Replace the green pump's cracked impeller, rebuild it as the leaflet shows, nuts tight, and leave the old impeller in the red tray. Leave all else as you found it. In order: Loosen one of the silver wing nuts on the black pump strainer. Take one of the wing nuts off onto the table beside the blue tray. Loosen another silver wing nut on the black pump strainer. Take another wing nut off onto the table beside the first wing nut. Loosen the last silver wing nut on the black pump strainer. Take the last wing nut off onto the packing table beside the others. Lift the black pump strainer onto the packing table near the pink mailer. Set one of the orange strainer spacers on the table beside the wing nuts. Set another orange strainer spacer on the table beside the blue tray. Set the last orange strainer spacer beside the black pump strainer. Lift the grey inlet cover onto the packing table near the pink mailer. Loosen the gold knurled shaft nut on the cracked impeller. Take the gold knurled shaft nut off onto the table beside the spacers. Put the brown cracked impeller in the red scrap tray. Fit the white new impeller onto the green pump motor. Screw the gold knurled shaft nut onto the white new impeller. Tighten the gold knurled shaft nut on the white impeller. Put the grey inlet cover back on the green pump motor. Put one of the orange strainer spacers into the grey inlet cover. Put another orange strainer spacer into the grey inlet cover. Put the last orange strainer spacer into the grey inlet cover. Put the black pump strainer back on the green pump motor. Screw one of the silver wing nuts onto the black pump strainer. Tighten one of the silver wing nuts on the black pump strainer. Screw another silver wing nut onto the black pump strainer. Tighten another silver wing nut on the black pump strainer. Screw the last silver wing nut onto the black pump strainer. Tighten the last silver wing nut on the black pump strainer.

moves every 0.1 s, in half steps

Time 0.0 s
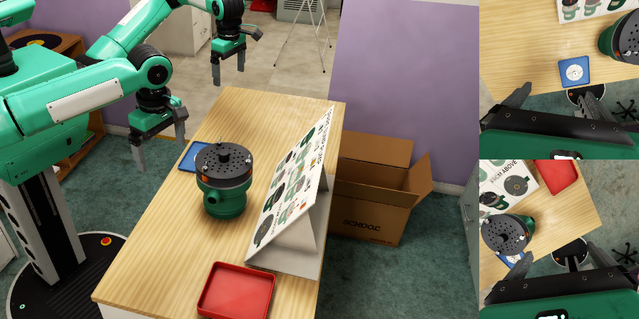C538 R457640430499600500440499420110e377598385 L493645535500600500441500419110e442602613

R496498500 L496498500
B502502506
B507506521
B513511539
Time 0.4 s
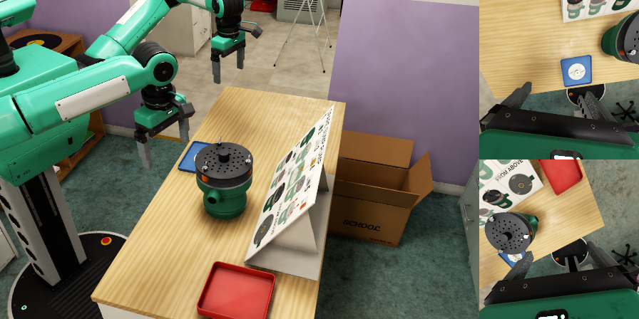C538 R461640434500600500443500418110e382598386 L493644541501600500444500417110e441602616

B516515551
B516516552
L498498502 B513513542
B507507524
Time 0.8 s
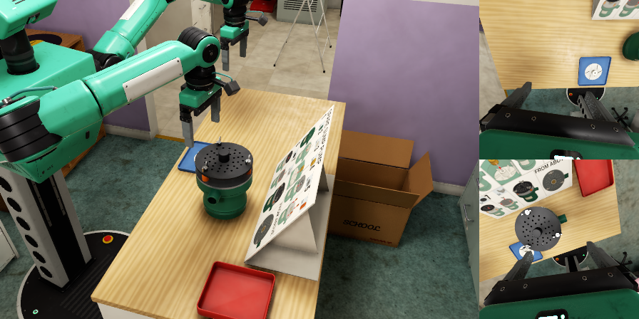C538 R479640455499600499455498411110e406598396 L497645565500600499456499410110e433602631

hold
hold
hold
hold
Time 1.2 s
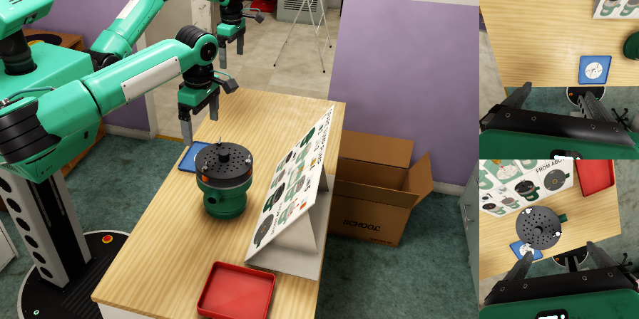C538 R478640454499600500455499411110e408598396 L495644564500600500456500410110e432602632

hold
hold
hold
hold
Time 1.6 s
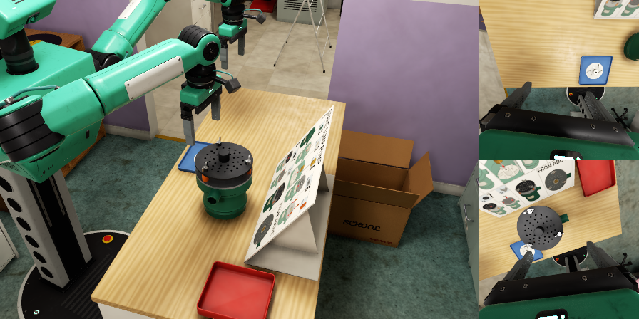C538 R479640454499600499455499411110e408598397 L496645565500600500456500410110e432602632

hold
hold
R490498482
R480498460500500498500
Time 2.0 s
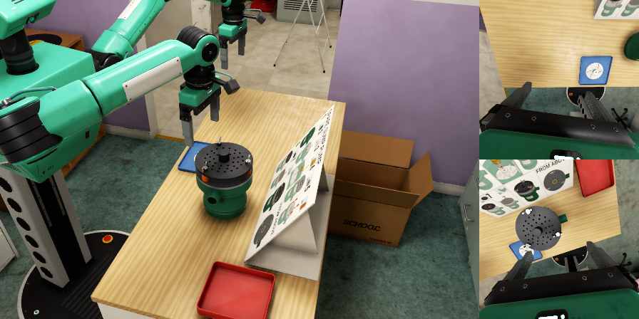C538 R478640452499600499455499411110e407598396 L496645565500600500456500410110e432602632

R470498434
R462498418
R460498412
R460498412e450506438
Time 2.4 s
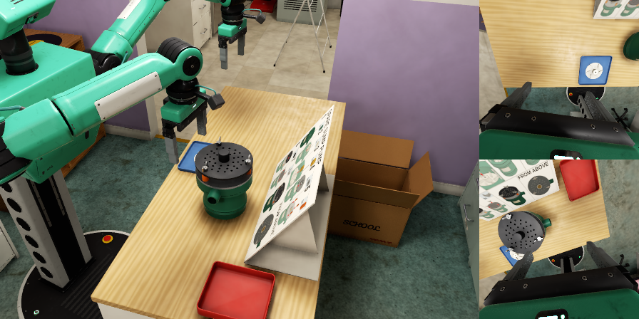C538 R470640436500600500455500411110e399600382 L495645564500600500456500410110e432602632

R460498412e448506442
R460496412e448510444
R460498410e448514446
R460498410e446514448
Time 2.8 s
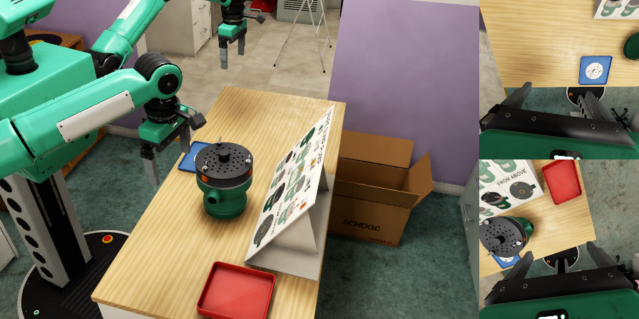C538 R462640418500600500455500410110e387602370 L496645565500600500456500410110e432602632

R458498408e444516452
R458498410e444518454
R460498412e446516460
R464498420
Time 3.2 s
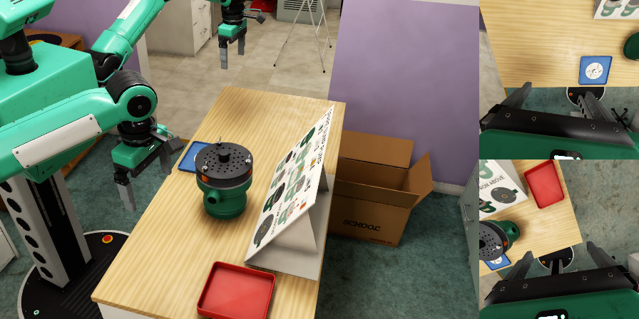C538 R454640399500600500455500411110e374605361 L496645565500600500456500410110e432602632

R470498436
R478498454
R488498476
hold
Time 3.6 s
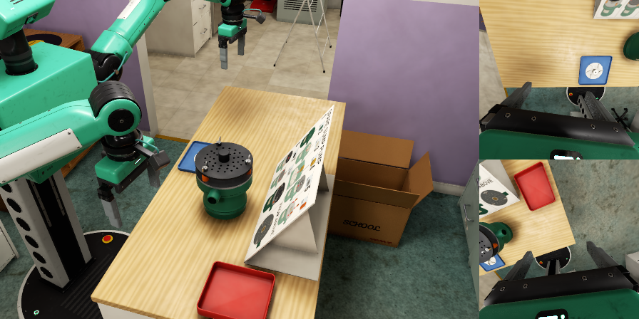C538 R450640391500600500455500410110e368607356 L496645565500600500456500410110e432602632

hold
hold
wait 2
R494498498
hold
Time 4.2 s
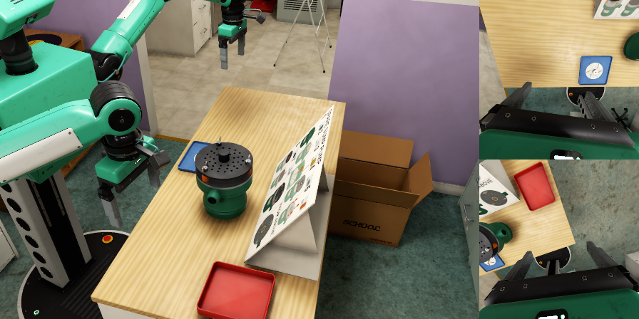C538 R450640391500600500455500411110e368607356 L496645565500600500456500410110e432602632

hold
R496498500
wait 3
L496498500
L496498504500498500500
L496498508498496500500
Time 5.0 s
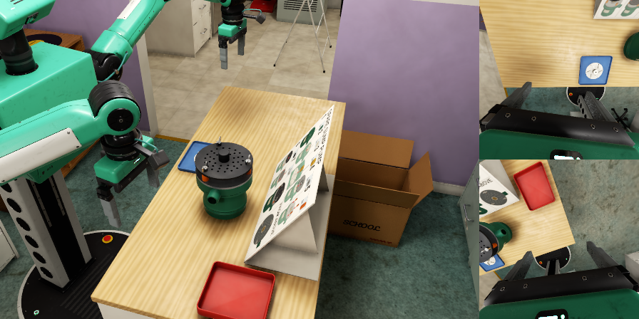C538 R450640391500600500455500411110e368607356 L495645565500600500457500410110e432603632

L494500510496494498500
L494500512496494498500e492510510
L494500514496492498500e490508510
L494502514496490498500e490512510
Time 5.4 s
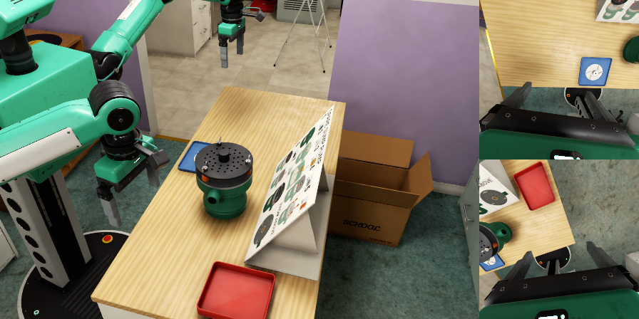C538 R450640392500600500455500410110e368607356 L495645568501600497461498408110e430606635

L492504516496490498500e492522514
L492504516494490500500e492526516
L492506516492488500500e492528516
L492508514492486498500e490532516
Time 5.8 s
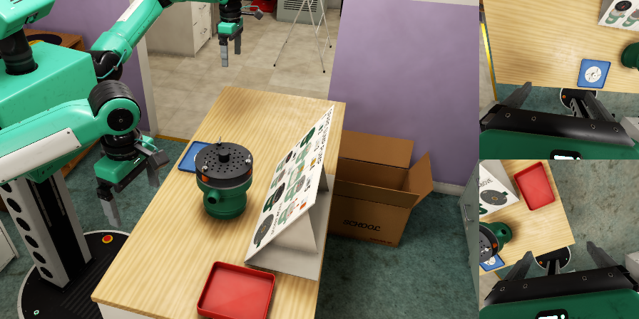C538 R450640392500600500455500410110e368607356 L494646571502600492468493405110e428612639

L492510512492486498500e492536516
L492512510490488500500e496538514
L492512506490488500500e498542514
L494514500490488500500e502546512
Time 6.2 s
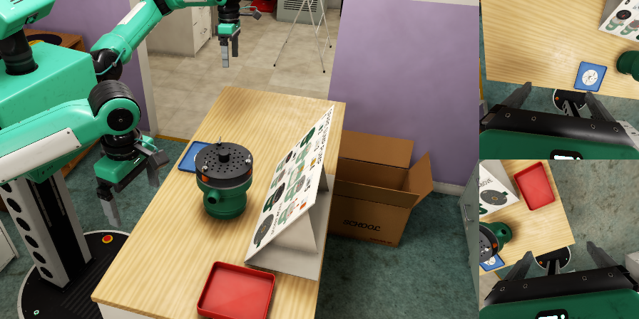C538 R450640392500600500455500411110e368607356 L493649573504599486478487403110e426621643

L494514494490488500500e508548508
L494514490490490500500e512552506
L496514484490492500500e516554504
L496514476490492500500e524554498
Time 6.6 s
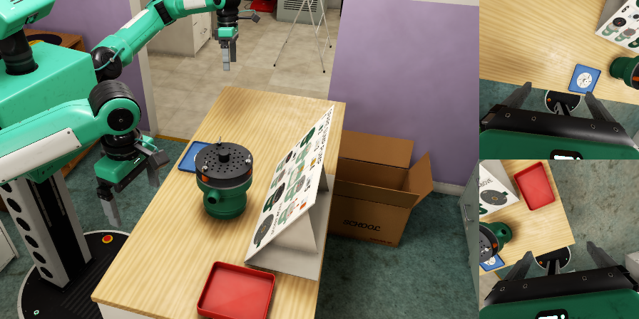C538 R450640392500600500455500410110e368607356 L493652571505598478485479403110e428631644

L498512470490494500500e530556494
L498508464490494500500e536556490
L500504456490496500500
L500500450492498498500e546550478
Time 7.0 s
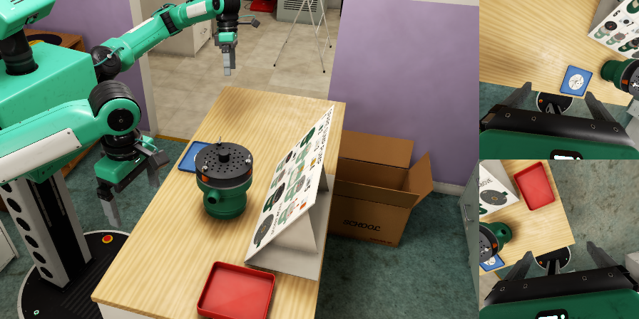C538 R450640392500600500455500411110e368607356 L493655564506596472489472405110e433641642

Re502498502 L500496446494498498500e550540474
L498492440494500498500e552532470
L498486430494502498500e562526464
L498486424494506498500e566520456
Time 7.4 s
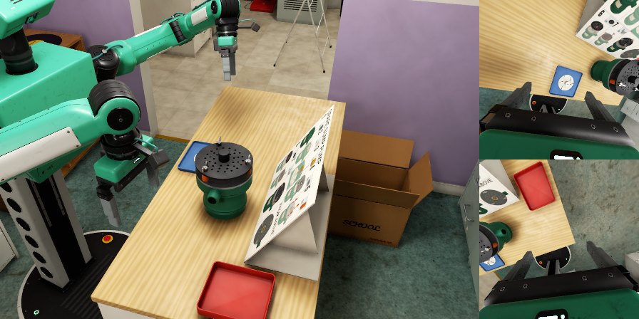C538 R450640392500600500455500410110e367606356 L494654552507594467489468406110e444647636

L498488422496508500500e564510456
L498488416496512502500e566500450
L498488410496516504500e568490442
L495490404498520506500e570484436
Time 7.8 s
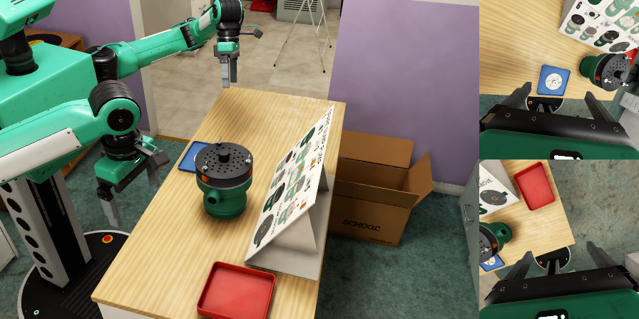C538 R450640392500600500455500411110e367607356 L494652535502593464482465408110e457648626

Re504500502 L491490402500520506500e568472430
L489488402504522506500e562462428
L488486406506520506500e556450426
L486486414508518504500e548444426
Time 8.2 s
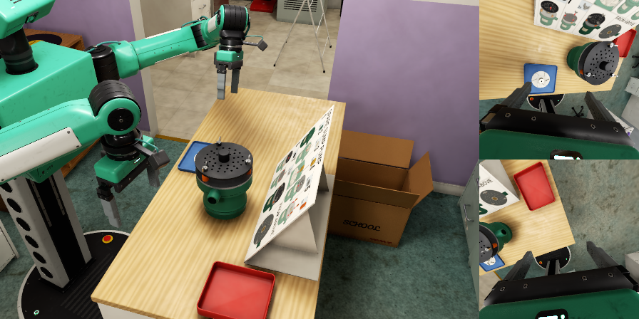C538 R450640391500600500455500411110e367606356 L492650515492594467470466411110e469640611

L484488422510516502500e540442428
L484486428512516500500e532436430
L486484436512512498500e524432434
L488484444514510496500e516430438
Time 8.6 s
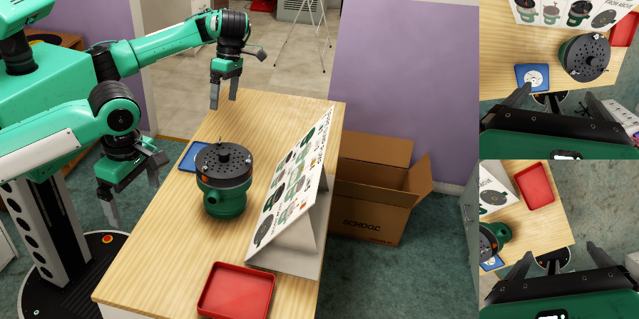C538 R450640391500600500455500411110e367606356 L489647500488597477460474412110e476627597

L490484452514508496500e508430444
L492486460514506494500e502432446
L496486466514502494500e498436450
L496484472512502492500e494440454
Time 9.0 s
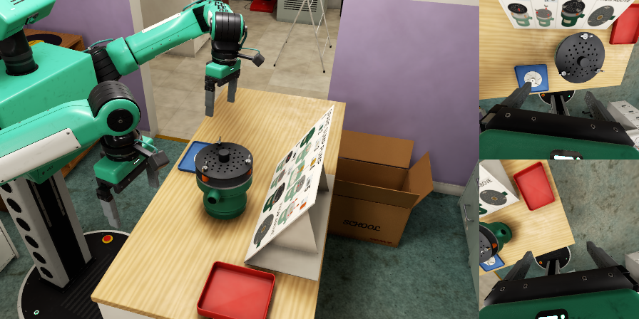C538 R450640391500600500455500411110e367606356 L488645491491599487456485412110e476612586

L498484478512500492500e492446460
L500486482510500492500e490450464
L500486486510500494500e490456468
L500488490508500494500e488462472
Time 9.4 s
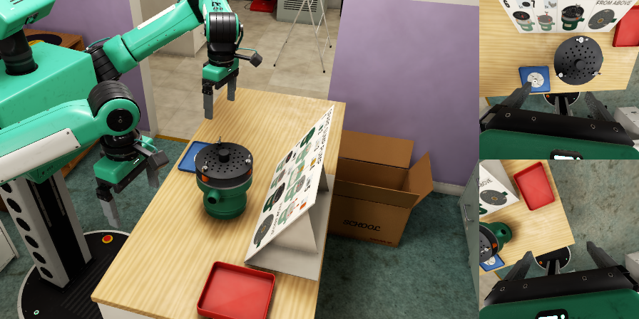C538 R450640391500600500455500411110e367606356 L488642487496600495455494411110e474601579

L500488494506498494500e488466476
L500490496506498496500e490474480
L500490498504498496500e494482484
L500494498e498490488
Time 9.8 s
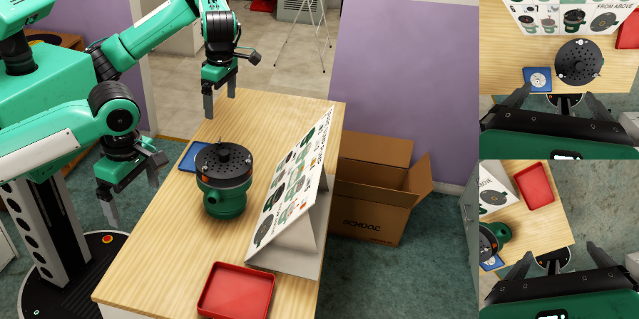C538 R450640391500600500455500411110e367606356 L489640485499600500456499410110e471595576

hold
hold
hold
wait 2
L496498502
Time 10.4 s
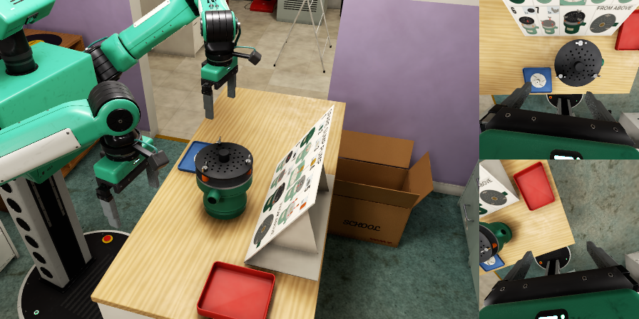C538 R450640391500600500455500411110e367606356 L489640485500600500456500410110e471595576

L496496504
hold
hold
hold
L498488500502500500460
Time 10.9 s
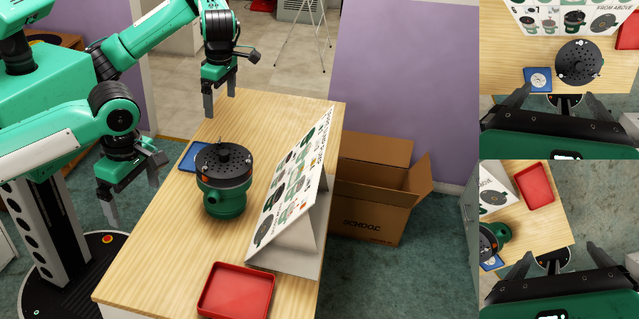C538 R450640391500600500455500411110e367606356 L489640485500600499456499410110e471595576

L498482500502504498460
L496498500500526498460
L496524502500550500460
L498536502500576502500e518532498
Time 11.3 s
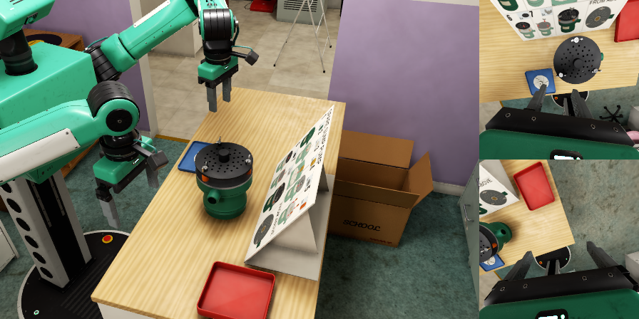C538 R450640391500600500455500411110e367606356 L488640485500600500441500419041e472596576

L500532500500594502500e518530498
L496528500500602500500e518532498
L496526502502602500500e520536498
L496528502502602500500e518536496
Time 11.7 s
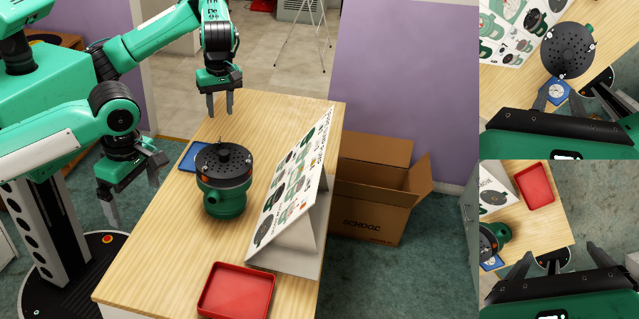C538 R450640391500600500455500411110e367606356 L488647485500600500403500477040e475603576

L498530502500596502500e516536498
L498532502500568502500e512528500
L498530502500536500500e510522498
L498518500
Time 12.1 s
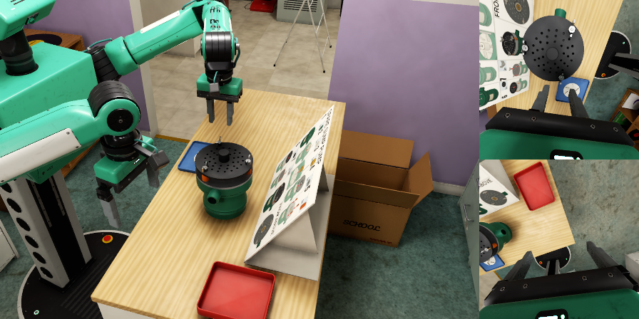C538 R450640391500600500455500411110e367606356 L488653485500600500404500526040e478608576

hold
L498498500500500500500
hold
hold
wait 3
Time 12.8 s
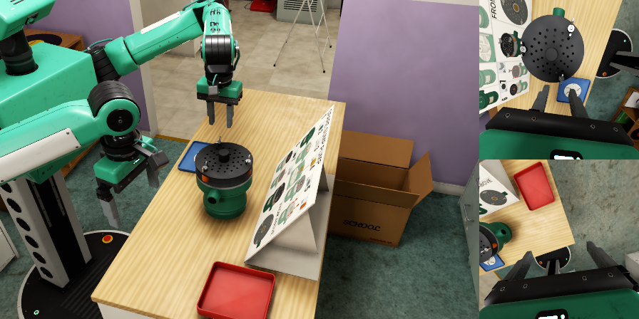C538 R450640391500600500455500411110e367606356 L489654485500600501404500527040e478609576

L494514500
L492530498498498500500
L490544498
L492548498498496500500
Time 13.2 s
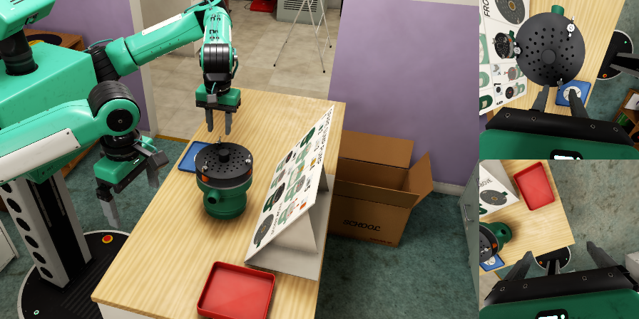C538 R450640391500600500455500411110e367606356 L487661484500600500404500526040e479611577

L492548498
L494544500500498500500e506514498
L496534502
L498522502
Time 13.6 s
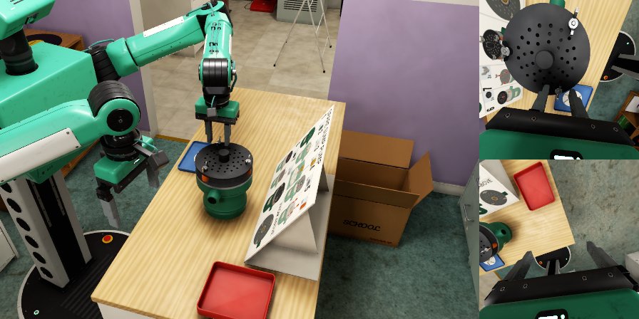C538 R450640391500600500455500411110e367606356 L487670484500600500403500525040e480615577

L498512502
hold
L498498500
L498496500500500500460
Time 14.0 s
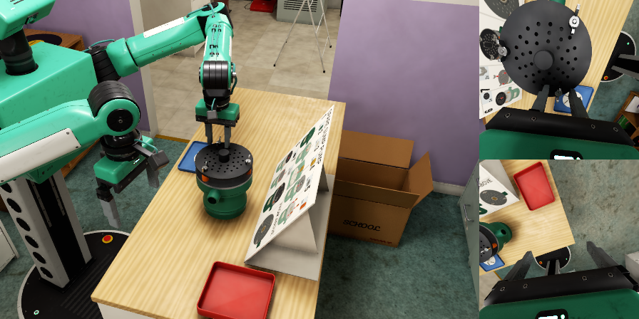C538 R450640391500600500455500411110e367606356 L487671484500600500403500525040e480615577

hold
hold
hold
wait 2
L498498502500452500500
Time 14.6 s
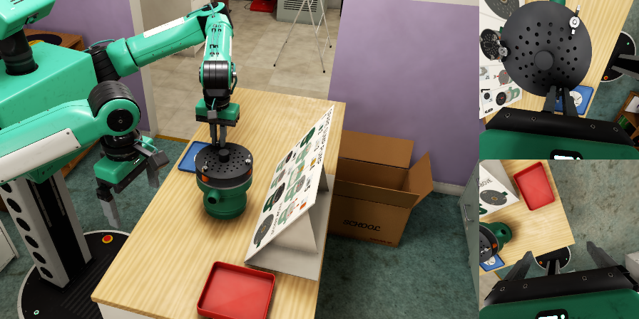C538 R450640391500600500455500411110e367606356 L487671484500600500403500525014e480615577

L498498502500404498500e496484496
L498498502500380498500
L496498502500378500500e492476496
L496498502500378500500
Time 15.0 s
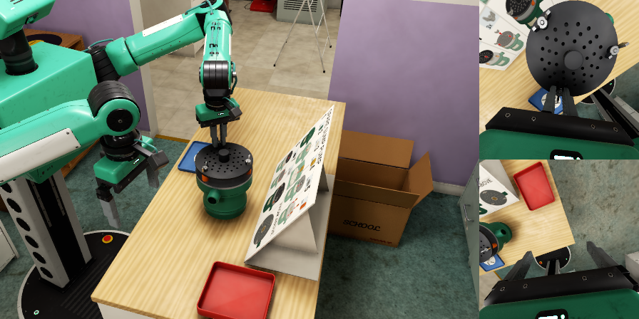C538 R450640391500600500455500411110e367606356 L487671484500600500413500451014e479612577

L496498502500388500500
L496498502500428498500
L496498502500472498500
hold
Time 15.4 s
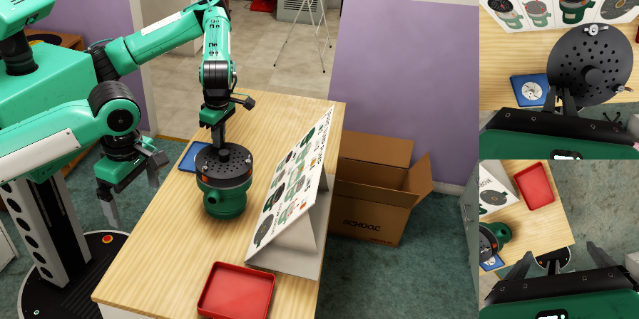C538 R450640391500600500455500411110e367606356 L487671484500600500451500413014e478609577

L496498502500500500500
L496498502500500500530
hold
hold
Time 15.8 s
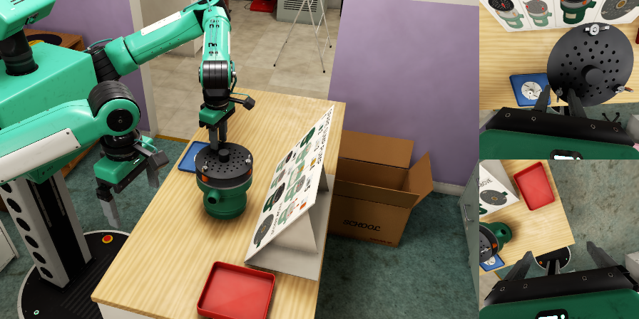C538 R450640391500600500455500411110e367606356 L487671484500600500451500413044e478609577

L498500500
hold
hold
hold
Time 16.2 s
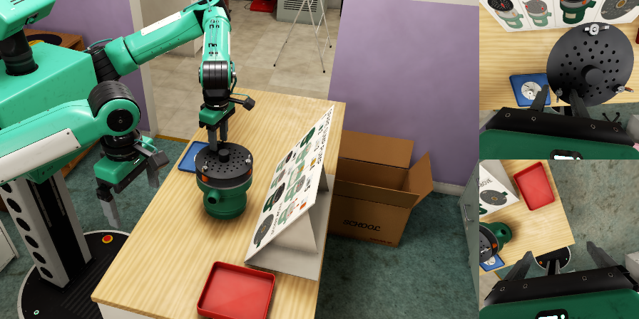C538 R450640391500600500455500411110e367606356 L487671484500600500451500413044e478609576

L498486502e498492496
L502476502e496488496
L520480502e498492496
L538492506
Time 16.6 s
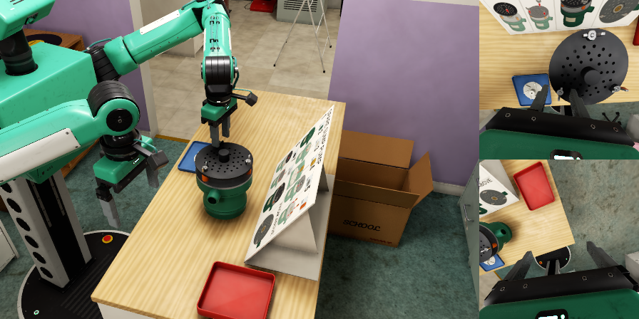C538 R450640391500600500455500411110e367606356 L489668484500600500451500413044e477607576

L542498518
L532498532
L512498540
L492498544
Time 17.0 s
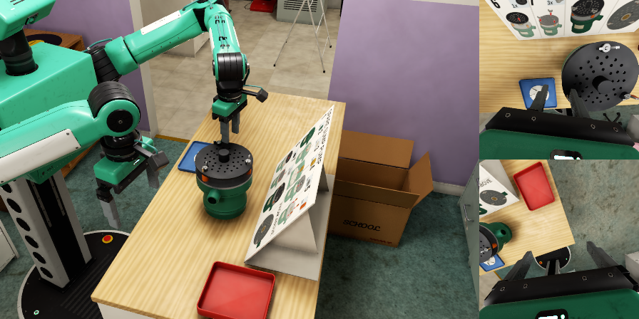C538 R450640391500600500455500411110e367606356 L495668490500600500451500413044e477609581

L476498536
L466498526
L458498512
L456496496
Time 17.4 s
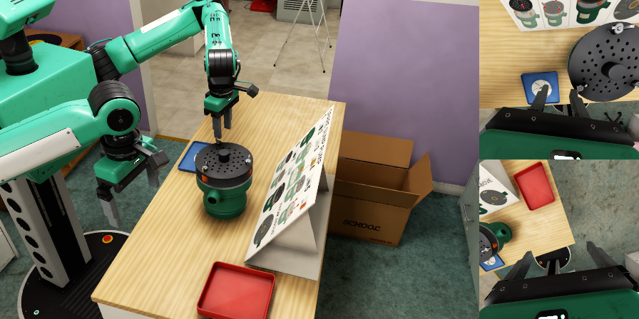C538 R450640391500600500455500411110e367606356 L488668495501600500451500413044e475610587

L464496476e504486476
L478498462e508486462
L500498460e510490458
L522498466
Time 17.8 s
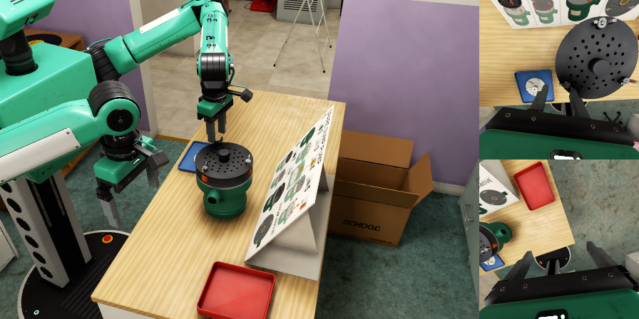C538 R450640391500600500455500411110e367606356 L486667488500600500451500413044e476608581

L534498476
L540498484
L538498504
L530498526
